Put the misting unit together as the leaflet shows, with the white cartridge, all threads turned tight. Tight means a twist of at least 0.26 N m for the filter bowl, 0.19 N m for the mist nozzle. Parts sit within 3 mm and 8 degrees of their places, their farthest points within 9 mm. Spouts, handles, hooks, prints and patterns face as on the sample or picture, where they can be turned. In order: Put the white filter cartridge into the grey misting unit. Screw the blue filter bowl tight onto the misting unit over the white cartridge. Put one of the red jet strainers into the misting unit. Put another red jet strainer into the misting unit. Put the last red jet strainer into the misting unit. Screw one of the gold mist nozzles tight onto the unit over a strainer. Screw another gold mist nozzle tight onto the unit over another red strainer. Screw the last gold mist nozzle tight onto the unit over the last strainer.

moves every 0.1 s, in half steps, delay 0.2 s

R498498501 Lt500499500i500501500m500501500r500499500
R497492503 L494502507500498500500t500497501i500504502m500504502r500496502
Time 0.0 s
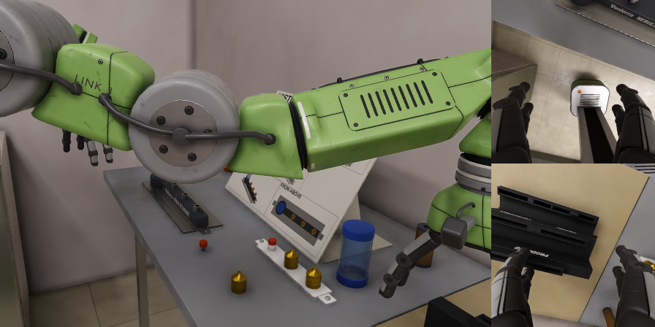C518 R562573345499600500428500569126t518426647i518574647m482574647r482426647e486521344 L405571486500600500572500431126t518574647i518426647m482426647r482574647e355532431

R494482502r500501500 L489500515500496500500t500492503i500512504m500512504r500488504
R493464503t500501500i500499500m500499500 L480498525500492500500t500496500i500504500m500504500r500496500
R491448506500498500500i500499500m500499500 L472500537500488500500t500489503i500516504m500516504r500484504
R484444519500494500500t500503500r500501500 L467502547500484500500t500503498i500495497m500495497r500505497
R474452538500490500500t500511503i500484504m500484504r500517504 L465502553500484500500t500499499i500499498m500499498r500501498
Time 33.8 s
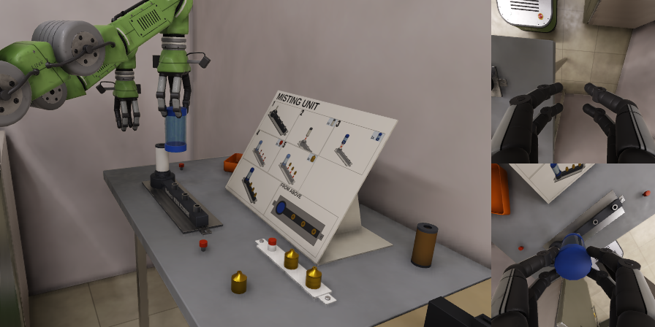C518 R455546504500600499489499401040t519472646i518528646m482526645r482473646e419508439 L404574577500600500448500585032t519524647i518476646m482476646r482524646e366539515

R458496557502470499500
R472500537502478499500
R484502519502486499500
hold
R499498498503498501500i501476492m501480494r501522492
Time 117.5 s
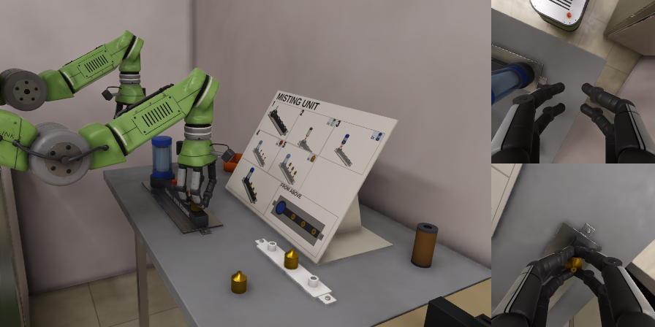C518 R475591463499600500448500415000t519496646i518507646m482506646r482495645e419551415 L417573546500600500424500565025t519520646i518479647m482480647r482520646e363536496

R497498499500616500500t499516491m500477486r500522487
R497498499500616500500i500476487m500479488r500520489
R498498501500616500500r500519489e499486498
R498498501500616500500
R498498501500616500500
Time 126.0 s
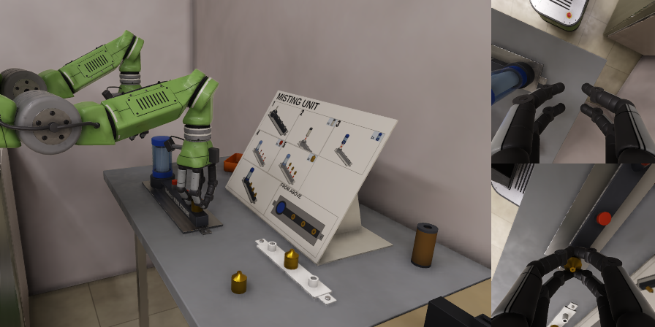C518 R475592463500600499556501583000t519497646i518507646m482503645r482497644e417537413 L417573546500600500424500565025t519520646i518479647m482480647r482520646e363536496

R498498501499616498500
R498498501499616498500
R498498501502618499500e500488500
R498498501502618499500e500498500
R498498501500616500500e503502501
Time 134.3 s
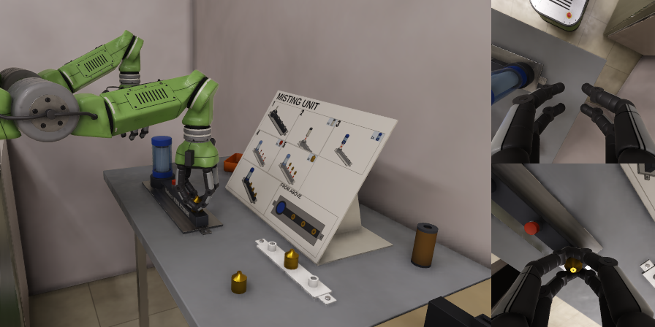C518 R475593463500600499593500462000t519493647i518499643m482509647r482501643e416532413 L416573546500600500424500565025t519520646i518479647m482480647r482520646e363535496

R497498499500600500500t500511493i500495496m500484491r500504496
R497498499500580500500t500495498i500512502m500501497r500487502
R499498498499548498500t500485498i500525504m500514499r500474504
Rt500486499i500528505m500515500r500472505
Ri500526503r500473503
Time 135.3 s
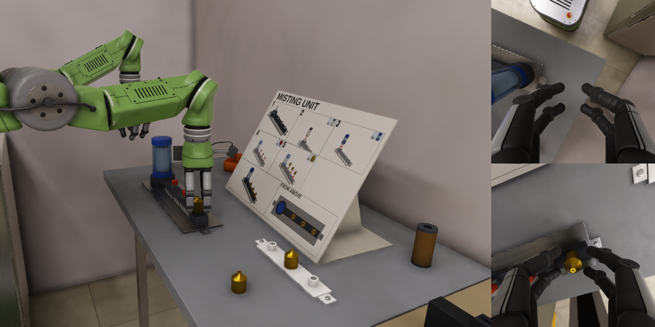C518 R475593463500600500517500402037t519475647i518528647m482525647r482472647e416527413 L417573546500600500424500565025t519520646i518479647m482480647r482520646e363535496

hold
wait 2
R499500498500486500500e503508501
R499500498500470500500
R497498499501450502500
R497498497501432502500
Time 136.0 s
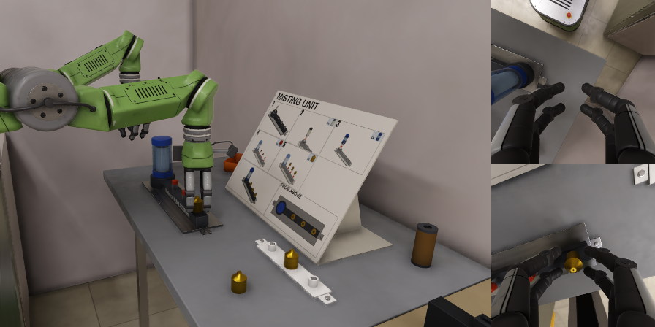C518 R475593463500600500521500402034t519475647i518525647m482525647r482474647e416528413 L417573546500600500424500565025t519520646i518479647m482480647r482520646e363536496

R494498491502418499500
R490500487502412499500
R493500483500410500500
R497500482500414500500
R500498483500430500500
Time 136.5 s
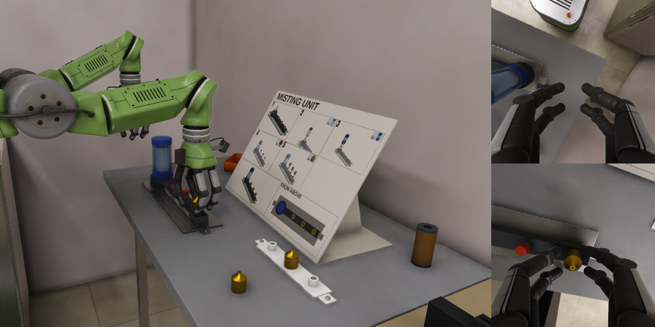C518 R474592462500600500575500434034t519475647i518525647m482525647r482474647e415531412 L417573546500600500424500565025t519520646i518479647m482480647r482520646e363536496

R502498488500448500500t500503500i500497500m500497500r500503500
R502500493500470500500t500505500i500495500m500495500r500505500
Rt500505500i500494500m500495500r500505500
Rt500505500i500494500m500495500r500505500
Rt500501500i500494500m500495500r500505500
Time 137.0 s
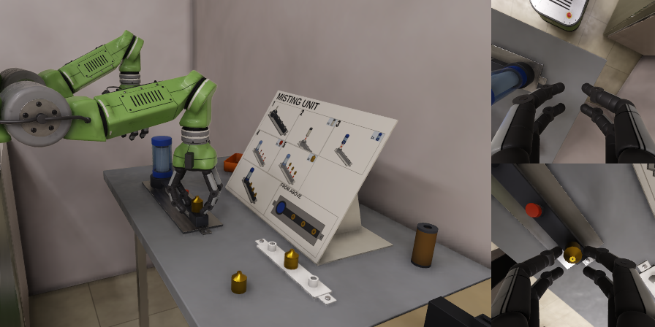C518 R474592459500600500599500484029t519478647i518523647m482523647r482477647e414533410 L417573546500600500424500565025t519520646i518479647m482480647r482520646e363536496

Ri500499500m500495500r500505500
Ri500500499m500495500r500505500
Rm500495500r500505500
Rm500495500r500505500
Ri500498500m500498500r500502500
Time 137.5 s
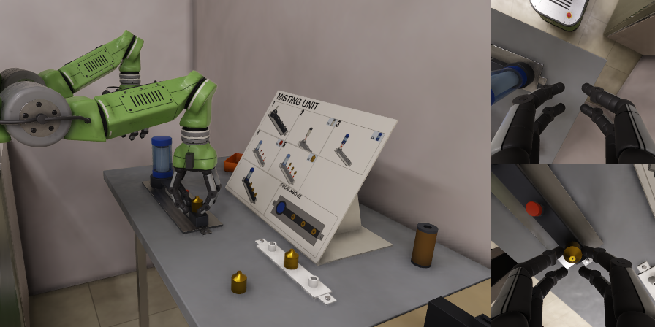C518 R474593459500600500599500485025t519479647i518520647m482516647r482484647e414533410 L417573546500600500424500565025t519520646i518479647m482480647r482520646e363536496

Rt500513495i500481493m500484493r500516493
Rt500521491i500470486m500474485r500526486
Rt500517493i500476490m500481490r500518490
Rt500517494i500475490m500484492r500515492
Rt500518493i500474489m500484492r500516492
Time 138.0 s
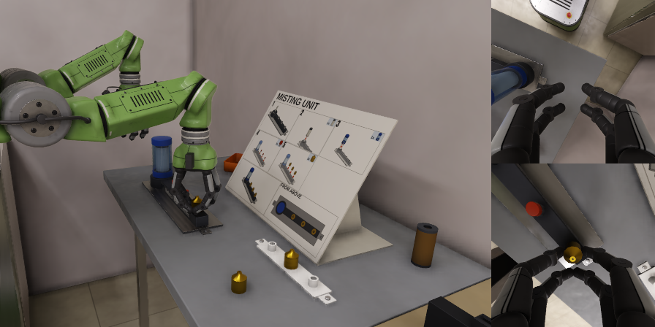C518 R474593459500600500599500485021t519482646i518519646m482505644r482494644e414533410 L417573546500600500424500565025t519520646i518479647m482480647r482520646e363536496

hold
Rm500484491
R499498498500502500500
R497498497500510500500
R495498498500520500500t499519492i500472487m500481490r500518490e500512500 Le503498501
R495498498500526500500t499523489i500467483m500477486r500523486
R496498500500530500500t500523489i500466483
R494498500500534500500t501525488i500465481m500475484r500525484
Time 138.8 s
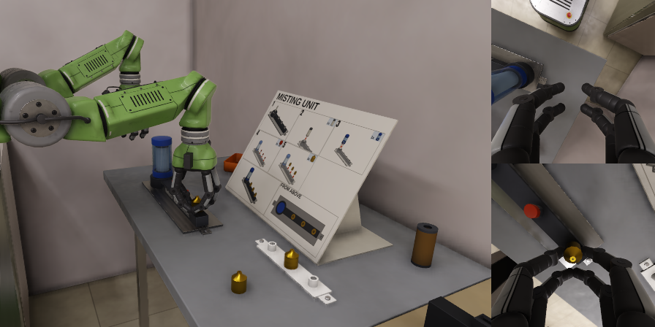C518 R474593459500600500597500478021t519482646i518519646m482505644r482494643e414534410 L417573546500600500424500565025t519520646i518479647m482480647r482520646e363535496

R494498500500534500500t501528485i500461477m500471480r500529480
R494498500500532500500t501531483i500457473m500468476r500532477
R496498500500530500500t501533481i500454470m500465473r500535474
R496498501502528499500
R496498501502526499500
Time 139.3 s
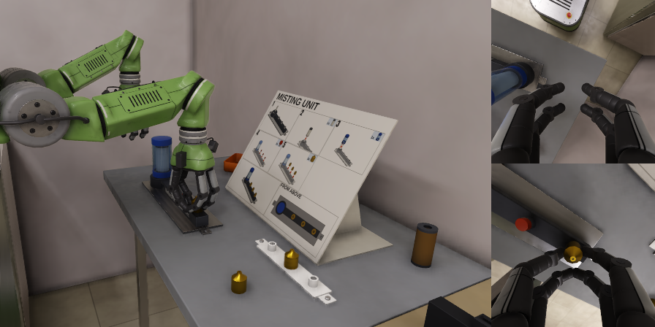C518 R473593459499600499587500451020t518483646i518518646m482504643r482495643e414533410 L417573546500600500424500565025t519520646i518479647m482480647r482520646e363535496

R496498500500524500500
R496498500500522500500
R496498501500522500500
R496498501500522500500
R496498501500522500500
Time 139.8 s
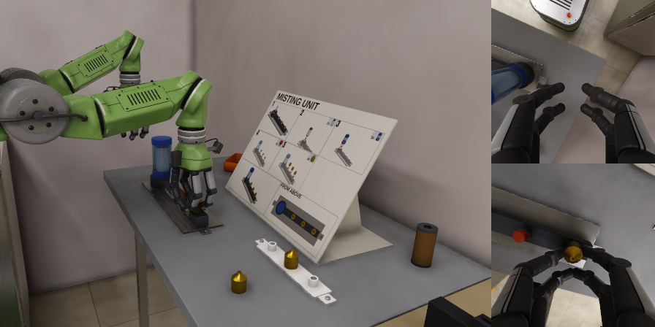C518 R472593460499600500575500433020t517483646i518518646m482504643r482495643e413532410 L417573546500600500424500565025t519520646i518479647m482480647r482520646e363535496

R496498501500520500500
R497498499500516500500i499454470
R497498499500512500500i499454470
R497498497500494500500t500532482i499455469
R496498495i499455469
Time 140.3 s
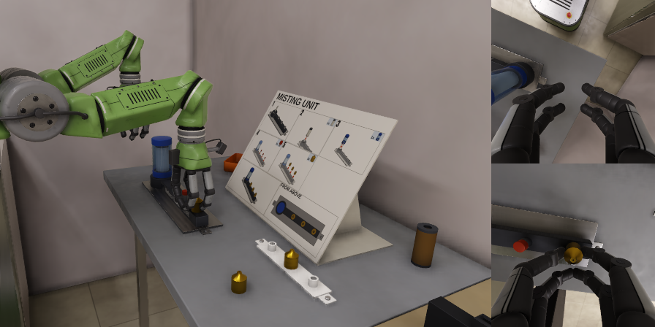C518 R472593461499600500563500422019t518483646i518518646m482504643r482495643e413531410 L417573546500600500424500565025t519520646i518479647m482480647r482520646e363535496

Ri499454469
R497498497500500500500i499454469
Ri499454469
Ri499454469
Rt500517493i499474488m500480489r500519489
Rt501500500i500499500m500499500r500501500
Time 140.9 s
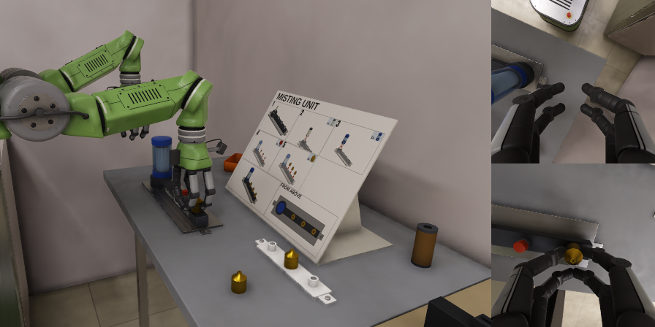C518 R472593461499600500564500423019t519483646i518518646m482504643r482495643e413531410 L417573546500600500424500565025t519520646i518479647m482480647r482520646e363535496

Rt500499500i500501500m500501500r500499500e500506500
Rt500499500i500501500m500501500r500499500
R497500497t499499499i500501499m500501499r500499499
Rt500498499i500501499m500502499r500498499
Rt499492500i500506499m500513501r500487501
Rt500491501i500507500m500516503r500485503
Rt500495501i500505500m500514503r500486503
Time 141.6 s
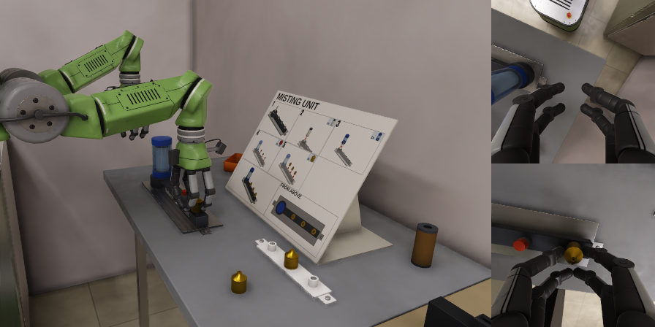C518 R472593460499600500564500423026t519480646i518522646m482507643r482492643e413532410 L417573546500600500424500565025t519520646i518479647m482480647r482520646e363535496

Rt500500501i500500501m500509502
Rr500496501
Ri500498500
hold
Rm500501500r500499500
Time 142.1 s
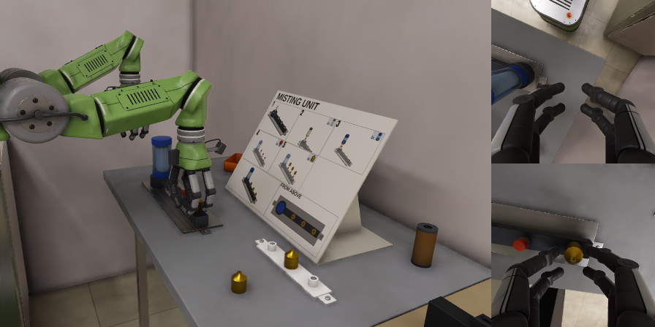C518 R472593460499600500564500424036t519474647i518526647m482524647r482476646e413532410 L417573546500600500424500565025t519520646i518479647m482480647r482520646e363535496

hold
R499492498
R499482496499496498500
R503472490501480497500
R510462477502456499500
R520462458500430500500t500499500i500501500m500501500r500499500
R531474438500410500500
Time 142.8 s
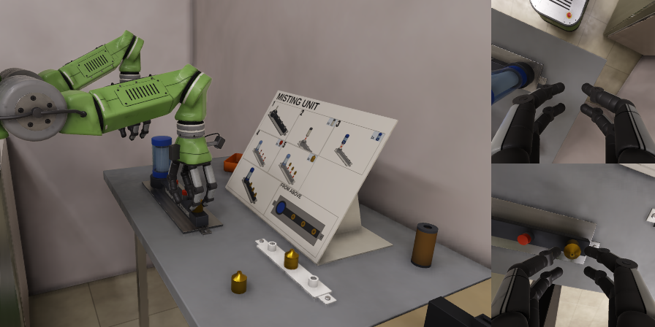C518 R472589459500600500572500431035t519474647i518525646m482525647r482475647e413531410 L417573546500600500424500565025t519520646i518479647m482480647r482520646e363535496

R537490425498398501500i500502500m500502500r500498500
R539496420498392501500r500499500
R540500422500390500500t500499500r500499500
R542502421500390500500r500499500
R540502422499390498500t500498500i500501500m500501500
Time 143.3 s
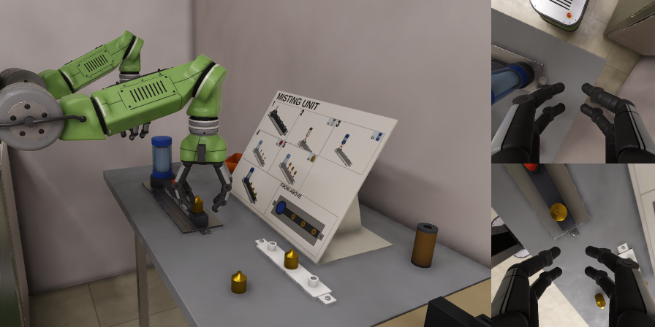C518 R481584442500600500599500511037t519474647i518527646m482527647r482473647e415533405 L417573546500600500424500565025t519520646i518479647m482480647r482520646e363535496

R540500422499390498500r500499500
R540500422499392498500i500502500m500502500r500498500
R540502422498392501500i500501500m500501500
R538504423497390499500r500499500
R539506424499390498500
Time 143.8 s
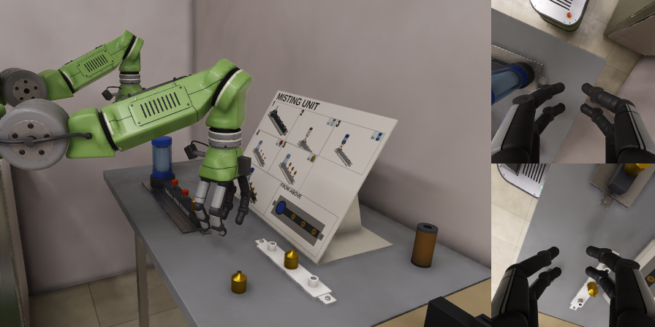C518 R493585421500600501545499590041t519472647i518528646m482528647r482472647e420539400 L417573546500600500424500565025t519520646i518479647m482480647r482520646e363535496

R532512434499392498500
R526518447499398498500
R518520463499414498500
R507516480499438498500
R502510493499464498500
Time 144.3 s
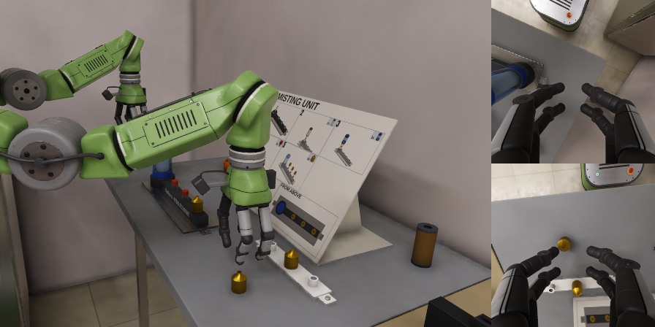C518 R502588404500600501452499588041t519471647i518528646m482528647r482471647e428545395 L417573546500600500424500565025t519520646i518479647m482480647r482520646e363536496

Re507512502
R498500501500496500500
hold
hold
R497498499
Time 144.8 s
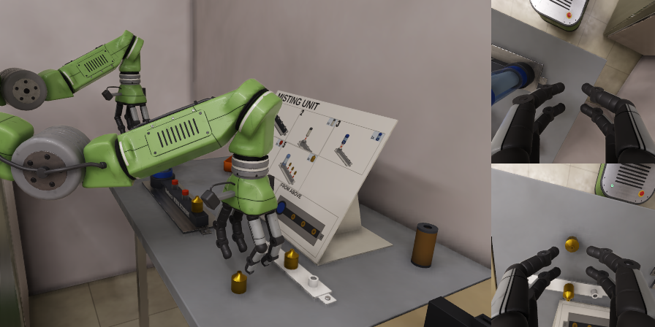C518 R503590402500600500433500574041t519471647i518528646m482528647r482471647e429548394 L417573546500600500424500565025t519520646i518479647m482480647r482520646e363535496

hold
R500502500
R502510499
R502518499r500501500
R500526500
R498532501
R498530501
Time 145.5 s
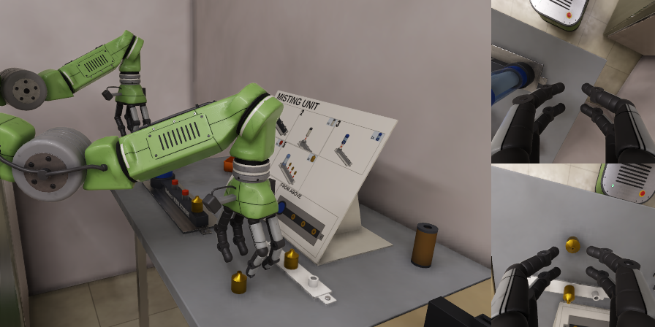C518 R503592402500600500433500574041t519471647i518528646m482528647r482471647e429549394 L417573546500600500424500565025t519520646i518479647m482480647r482520646e363535496

R497522499t500506500i500495500m500494500r500506500
R497514499t500512500i500489500m500489500r500511500
R497508499t500513500i500488500m500488500r500512500
R498502501t500508500i500488500m500488500r500511500
Rt500500499i500500499m500494500r500506500
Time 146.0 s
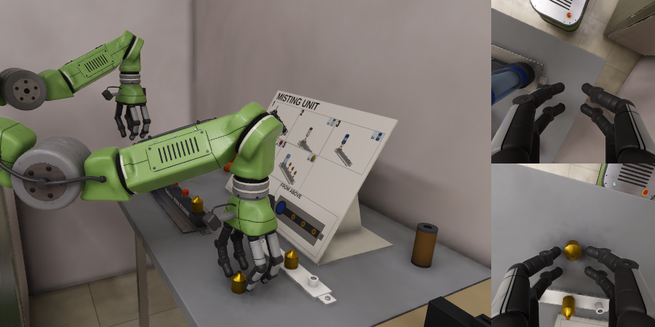C518 R503600402500600500433499574032t519477647i518525647m482524647r482476647e428552394 L417573546500600500424500565025t519520646i518479647m482480647r482520646e363535496

Rt500504498i500497498m500498499r500502499
Rt500511496i500488496m500492496r500509496
Rt500517494i500478492m500483492r500517492
Rt500520492i500472488m500479489r500521489
R496490501500496500500m500485492r500515492
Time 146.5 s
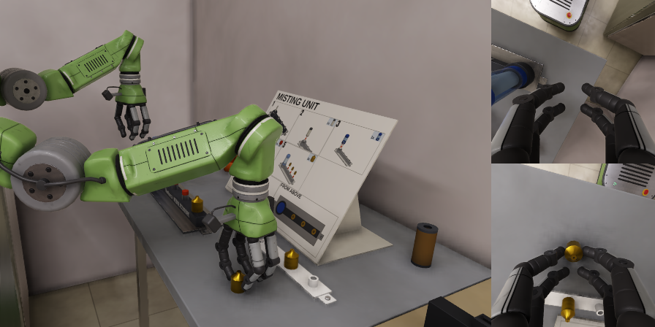C518 R503600403500600500433500574023t519482647i518521647m482513646r482487646e428553394 L417573546500600500424500565025t519520646i518479647m482480647r482520646e363535496

R493478509500488500500
R481464529500470500500m500487494
R470458549500456500500
R459462566500446500500
R452468579500438500500e474486526 Le503502501
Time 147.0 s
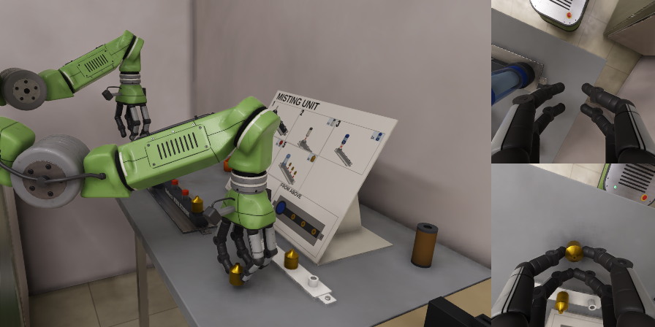C518 R502596405500600500425500566020t519484647i518520647m482506642r482495642e427551395 L417573546500600500424500565025t519520646i518479647m482480647r482520646e363535496

R448474587500434500500
R447476590500434500500
R447478590500436500500
R447476590501436502500
R447478588501434502500
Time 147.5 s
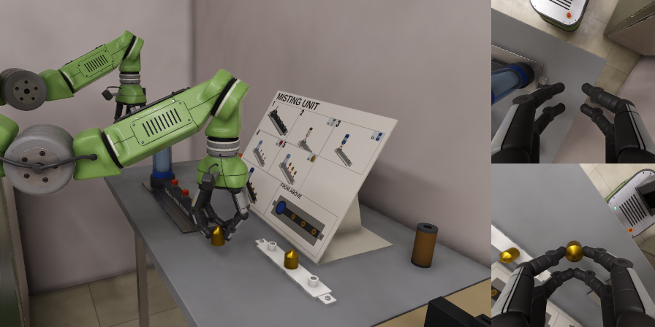C518 R490588426501600500401501516020t519484647i518520647m482506643r482495642e420549401 L417573546500600500424500565025t519520646i518479647m482480647r482520646e363536496

R447478588501434502500
R447476588501436502500
R447476588500436500500
R449478589502436499500
R448480587503436501500
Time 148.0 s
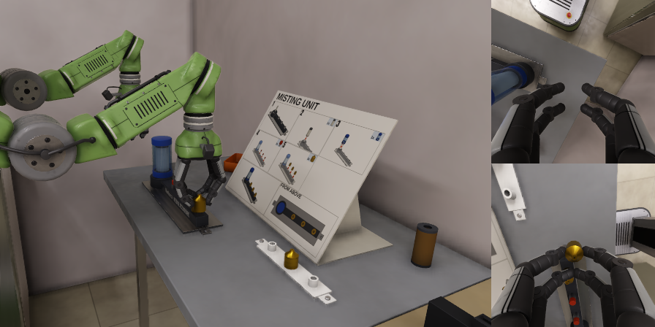C518 R476582450500600499409500458020t519484647i518520647m482506643r482495642e416546409 L417573546500600500424500565025t519520646i518479647m482480647r482520646e363536496

R448484585501436502500
R451490582500436500500
R458504568502438499500
R468516549503444501500
R481520527501460502500
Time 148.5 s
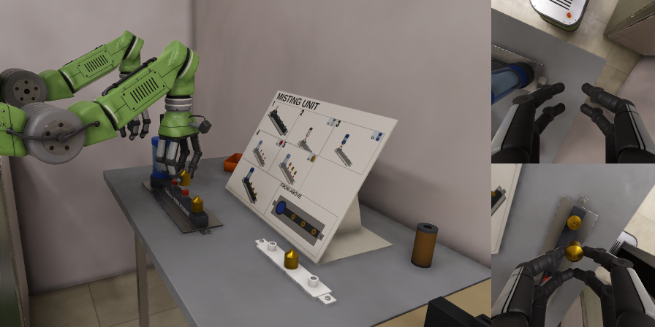C518 R462578474500600499449499414020t519484647i518520647m482506643r482495642e415543420 L417573546500600500424500565025t519520646i518479647m482480647r482520646e363536496

R491516510500474500500
R498508501502486499500
hold
hold
hold
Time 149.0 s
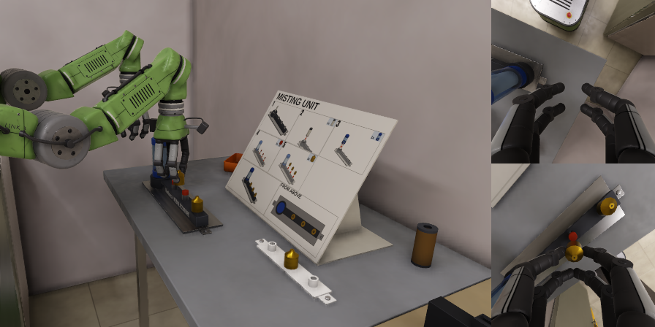C518 R458582482500600499481499402020t519484647i518520647m482506643r482495642e415547424 L417573546500600500424500565025t519520646i518479647m482480647r482520646e363536496

hold
R503500497
R507500497
R509500496
R509502496
R509504496
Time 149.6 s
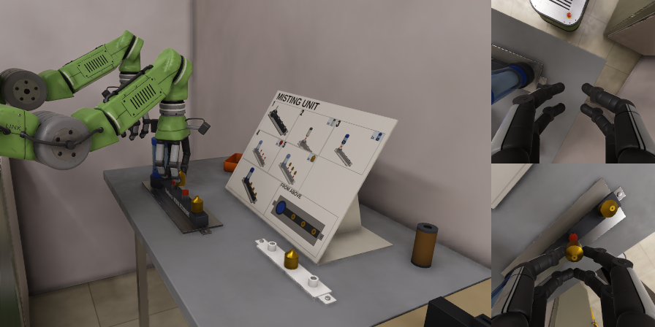C518 R459582481500600500481500402020t519484647i518520647m482506643r482495642e415548424 L417573546500600500424500565025t519520646i518479647m482480647r482520646e363536496

R509504496e505498502
R507506497e504498500
R503506497e503502501
R500510496e501506502
R499510496e500504500
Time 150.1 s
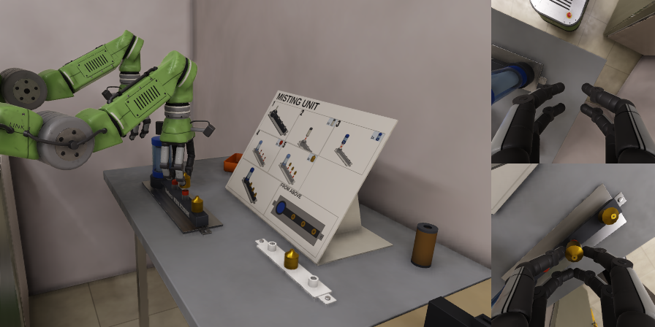C518 R462584481500600500481500402020t519484647i518520647m482506643r482495642e416548424 L417573546500600500424500565025t519520646i518479647m482480647r482520646e363536496

R499510498e499504498
R497510499e500502500
R497510499
R499510496
R499510498
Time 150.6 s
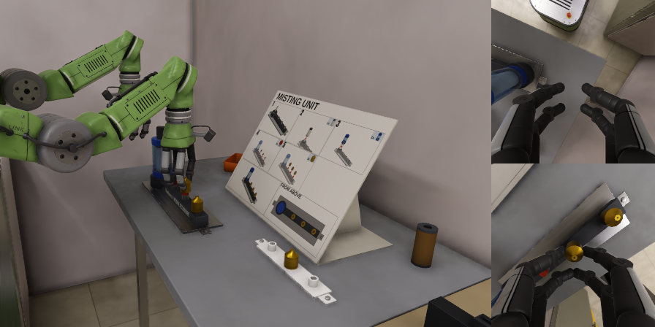C518 R462587481500600500481500402020t519484647i518520647m482506643r482495642e416549424 L417573546500600500424500565025t519520646i518479647m482480647r482520646e363536496

R499508498
R499508498
R499510498
R499510496
hold
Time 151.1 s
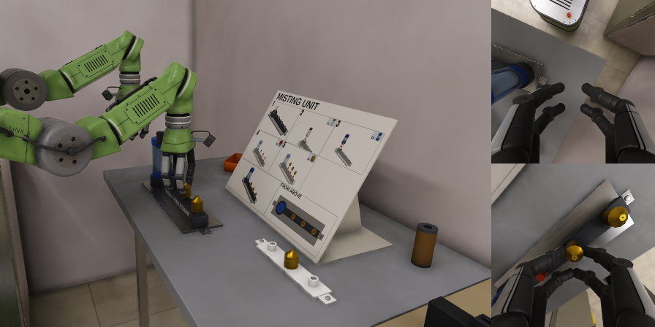C518 R462590481500600500481500402020t519484647i518520647m482506643r482495642e416551423 L417573546500600500424500565025t519520646i518479647m482480647r482520646e363536496

hold
R499504498500506500500
R501504502501532502500
R504504505501562502500
R507504508500592500500
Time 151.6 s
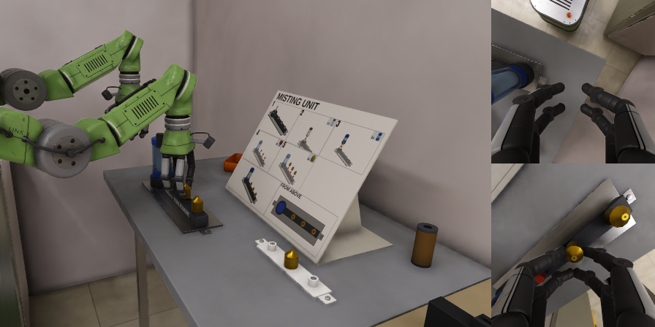C518 R462591481501600500480500402020t519484647i518520646m482506643r482495642e416551423 L416573546500600500424500565025t519520646i518479647m482480647r482520646e363536496

R510502509500610500500
R513502506501618502500
R516502502501620502500
R517502500500620500500
R516502496500620500500
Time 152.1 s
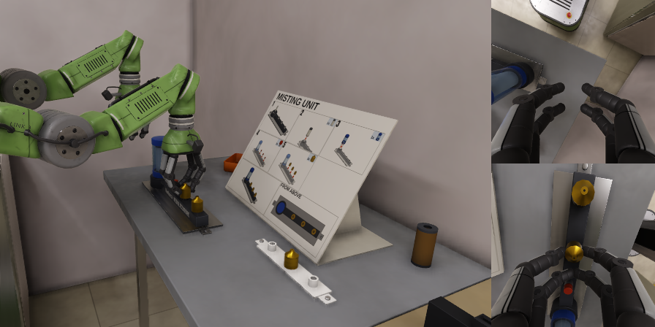C518 R464591484500600500415500448020t519484647i518520646m482506643r482495642e417546425 L416573546500600500424500565025t519520646i518479647m482480647r482520646e363536496

R514502492500620500500
R515502488500620500500
R511502485502620499500
R509502484502620499500e503494490
R505502481500620500500
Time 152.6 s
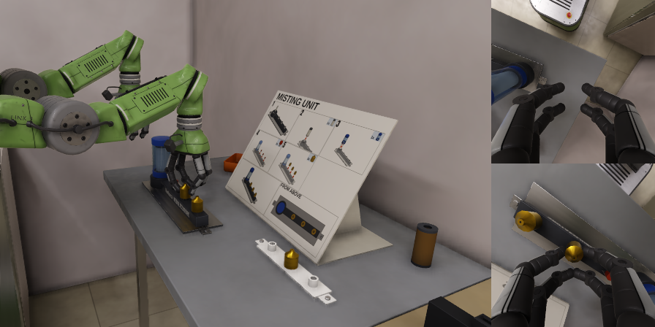C518 R468591483500600499414500551020t519484647i518520646m482506643r482495642e419540425 L417573546500600500424500565025t519520646i518479647m482480647r482520646e363536496

R503502480500620500500
R499502481500620500500
R495502481500620500500
R491502482500618500500
R489500483500618500500
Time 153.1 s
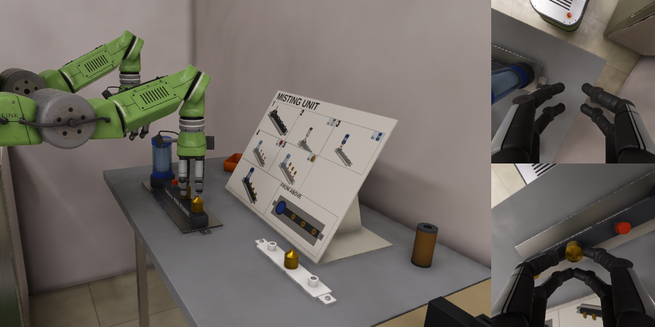C518 R470591479500600500506500600020t519484647i518520646m482506643r482495642e418537422 L417573546500600500424500565025t519520646i518479647m482480647r482520646e363536496

R486500486500620500500
R483500490500620500500
R483500494500618500500e488492492
R481500497500618500500e491502495
R483500500500618500500e493506498
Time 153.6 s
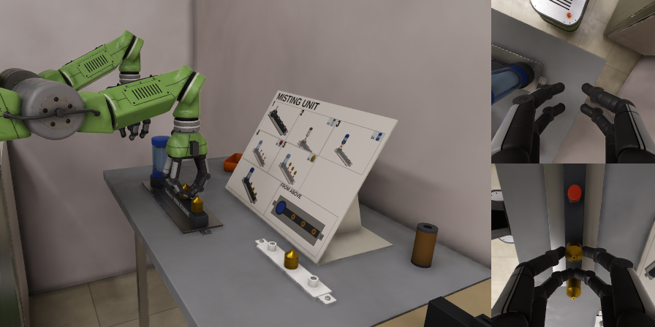C518 R467591476500600500591500541020t519484647i518520646m482506643r482495642e415532419 L417573546500600500424500565025t519520646i518479647m482480647r482520646e363536496

R484500504500618500500t500514494i500479492m500490495r500510495e494502500
R486500508500618500500t500505498i500493498m500497498r500503498e497504503
R487500510500616500500t500499500i500501500m500501500r500499500e498500507
R491500510500602500500t500499500m500501500r500499500
R495500509500582500500t500499500i500502500m500502500r500498500
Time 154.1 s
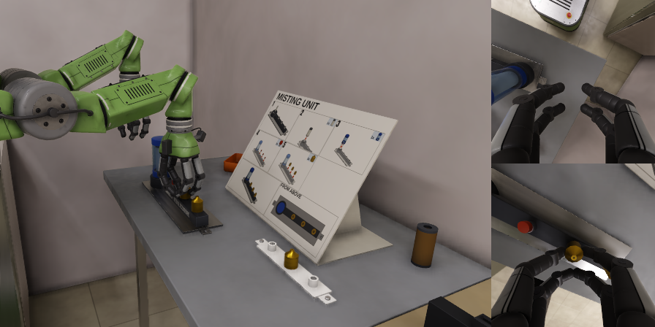C518 R463591477500600500579500438021t519483647i518520646m482506643r482494643e413533418 L416573546500600500424500565025t519520646i518479647m482480647r482520646e363536496

R497500503500546500500t500498500i500502500m500502500r500498500
R498498501502516499500t500495500i500505500m500508501r500492501
Rt500493500i500507500m500513503r500487503
R499498496500500500500t500496500i500504500m500513503r500486503
Ri500501500m500510503
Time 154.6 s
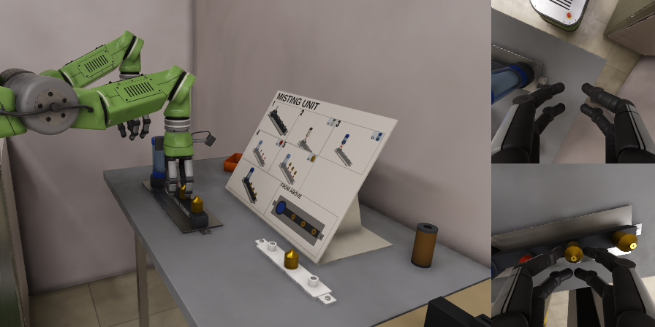C518 R462591479500600500530500405029t519479647i518524647m482510643r482491643e413531419 L417573546500600500424500565025t519520646i518479647m482480647r482520646e363536496

R499498498500494500500i500497500m500506501r500494501
R505498496500468500500
R510498494500438500500i500498500m500502500r500498501
R512500493500410500500
R511500496500392500500t500504499i500497500m500498500r500502500
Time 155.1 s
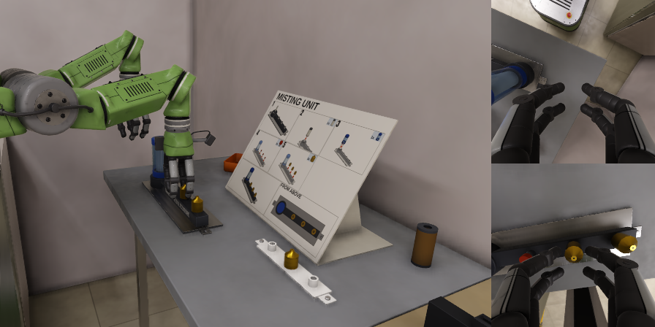C518 R462591479500600500539500408035t519475647i518526647m482524646r482477646e413531419 L417573546500600500424500565025t519520646i518479647m482480647r482520646e363536496

R511498500500384500500t500506499i500495500m500496500r500505500
R510498505502384499500t500506500i500495500
R507500506500384500500t500504500i500495500m500496500r500505500
R502498506500382500500t500503500i500495500m500496500r500504500
R499498503500382500500i500497499m500498499r500502499
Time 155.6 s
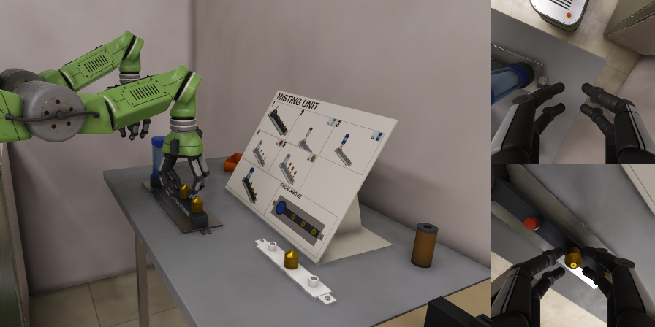C518 R465591479500600500598500479025t519480646i518521647m482521646r482479647e415534420 L417573546500600500424500565025t519520646i518479647m482480647r482520646e363536496

R498498501500382500500t500507498i500490497m500491497r500510497
R499500498500382500500t500501500i500498500m500499500r500501500
R499500498501384502500t500506498i500491497m500491498r500509497
R499498498500384500500t500497501i500503502m500502502r500497502
R499498498500382500500t500498501
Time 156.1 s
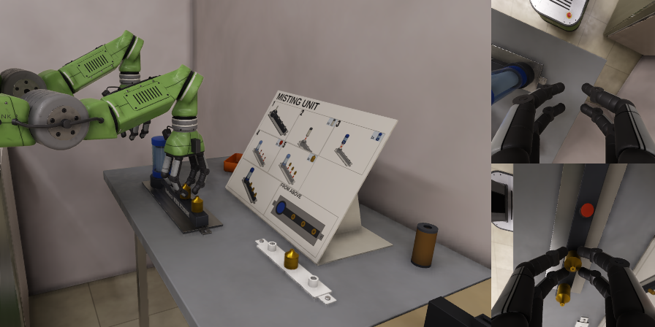C518 R466591480500600500565500576011t519486645i518513645m482515645r482487645e416538422 L417573546500600500424500565025t519520646i518479647m482480647r482520646e363536496

R499498498500382500500i500505502r500495502
R499498498500384500500
R497500497500384500500
R497500499500384500500
R499498498500382500500
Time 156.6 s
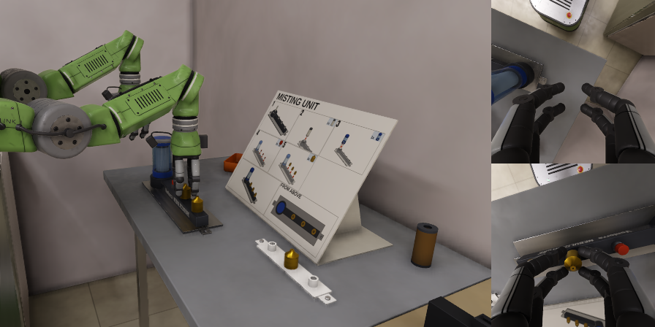C518 R466591480500600500463500593016t519484647i518516647m482516647r482484647e417542422 L417573546500600500424500565025t519520646i518479647m482480647r482520646e363536496

R499498498500382500500
R499500498500384500500
R499498498500384500500
R499498496500382500500
R499498496500382500500
